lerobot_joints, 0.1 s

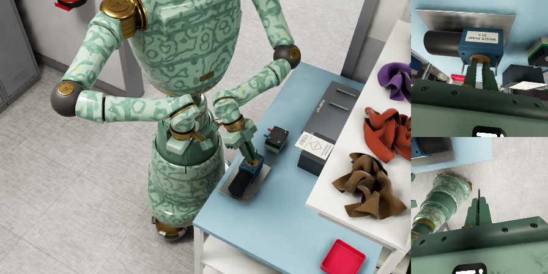R joints 83 57 -89 116 114 -103 -119, 406 -258 224, 0 0 -100, 50 -86 0, 3. L joints 53 4 -89 90 54 -116 137, 437 -19 89, 55 15 -82, -24 97 2, 13. Torso joints 432. Base. Camera 1093 -662 1296, -52 36 -77, 56 83 1
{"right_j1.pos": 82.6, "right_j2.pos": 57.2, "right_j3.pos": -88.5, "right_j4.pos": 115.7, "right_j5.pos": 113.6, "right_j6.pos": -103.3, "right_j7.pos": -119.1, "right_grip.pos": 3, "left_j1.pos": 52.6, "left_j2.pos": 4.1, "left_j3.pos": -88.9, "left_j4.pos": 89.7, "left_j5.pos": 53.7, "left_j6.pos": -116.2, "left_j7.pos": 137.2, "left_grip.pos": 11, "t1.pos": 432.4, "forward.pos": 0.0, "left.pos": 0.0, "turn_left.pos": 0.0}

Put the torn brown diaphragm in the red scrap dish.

{"right_j1.pos": 82.6, "right_j2.pos": 57.2, "right_j3.pos": -88.5, "right_j4.pos": 115.7, "right_j5.pos": 113.6, "right_j6.pos": -103.3, "right_j7.pos": -119.1, "right_grip.pos": 0, "left_j1.pos": 52.6, "left_j2.pos": 4.2, "left_j3.pos": -88.5, "left_j4.pos": 90.1, "left_j5.pos": 54.1, "left_j6.pos": -116.8, "left_j7.pos": 137.3, "left_grip.pos": 0, "t1.pos": 432.4, "forward.pos": 0.0, "left.pos": 0.1, "turn_left.pos": 0.0}
